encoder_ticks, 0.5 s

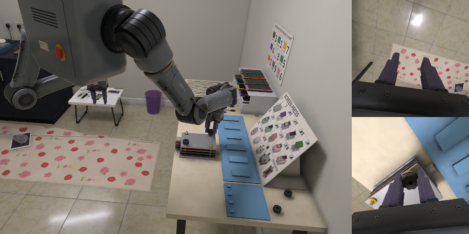R joints 28 10 -9 60 -75 -77 -110, 520 -221 99, 0 0 -100, 14 -99 0, 29. L joints -32 7 -1 134 29 -103 16, 244 292 188, 1 -1 -100, -65 76 -2, 44. Torso joints 612. Base. Camera -447 -761 828, 67 53 -52, 64 -77 3
2363,2162,1947,2730,1196,1174,797,29,1688,2126,2040,3569,2380,881,2234,44,612,0,0,2048

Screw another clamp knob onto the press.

2319,2111,2042,2772,1310,1088,910,23,1689,2126,2039,3568,2380,881,2235,44,612,0,0,2048
